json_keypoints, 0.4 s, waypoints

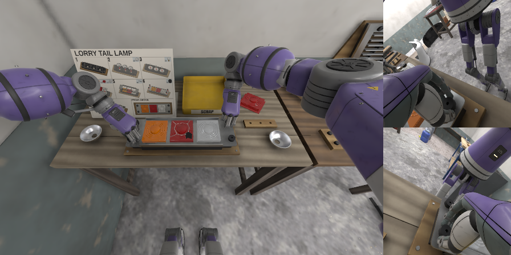R 470 -156 57, 0 1 -100, -98 17 0, 18, tips 17 30 124, 23 63 125, 6 62 124, -10 42 58. L 388 236 57, 0 1 -100, 46 89 1, 18, tips 13 -29 124, 24 -63 125, 6 -62 124, -10 -41 59. Base. Head 0 54. Camera 112 0 512, 58 0 -81, 0 -100 0
{"right": {"points": [469.8, -157.8, 177.2, 488.9, -159.7, 57.2, 451.2, -153.1, 57.2], "thumb": [17.3, 29.6, 124.1], "index": [23.5, 63.3, 124.6], "middle": [5.8, 62.4, 124.1], "ring": [-10.1, 41.5, 57.7]}, "left": {"points": [388.1, 235.4, 177.2, 397.0, 253.2, 57.3, 379.3, 219.2, 57.1], "thumb": [12.9, -29.4, 123.7], "index": [23.6, -63.2, 125.0], "middle": [6.3, -62.4, 123.9], "ring": [-10.1, -40.7, 59.2]}, "base": [0.0, 0.0, 0.000], "head": [-0.001, 0.948]}

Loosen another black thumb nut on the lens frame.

{"right": {"points": [470.6, -154.7, 178.4, 480.4, -147.4, 58.5, 461.6, -161.6, 58.4], "thumb": [14.3, 50.7, 117.1], "index": [22.5, 53.1, 121.4], "middle": [6.2, 54.2, 120.4], "ring": [-10.1, 42.7, 55.7]}, "left": {"points": [387.2, 236.9, 177.3, 382.6, 247.8, 57.3, 390.4, 225.3, 57.4], "thumb": [18.1, -51.1, 116.7], "index": [22.0, -52.5, 120.9], "middle": [6.0, -54.4, 120.8], "ring": [-10.1, -41.7, 56.2]}, "base": [0.1, -0.1, 0.000], "head": [-0.001, 0.946]}
